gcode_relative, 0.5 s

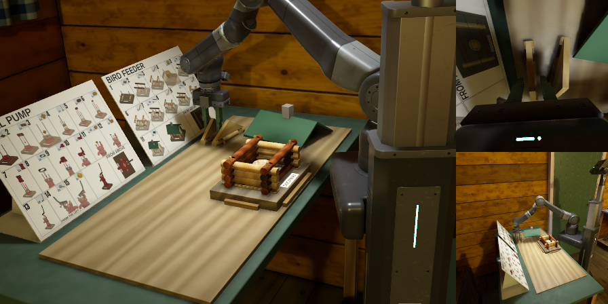R 518 473 50, 0 0 -100, -39 -92 0, 34. Base. Camera -1163 256 669, 92 10 -39, 8 -100 -6

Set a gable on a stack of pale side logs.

G91 G1 X-0.3 Y-0.9 Z-0.4 A-0.1 B0.1 C0.5 S9.1
